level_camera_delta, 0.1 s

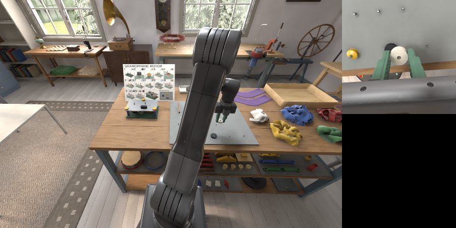R 295 559 580, 0 100 0, 100 0 -3, 29. Base. Head 3 41. Camera 679, 0 66 75, 100 0 0

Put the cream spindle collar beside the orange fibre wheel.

R451485522500500500472 B500500500 E499500
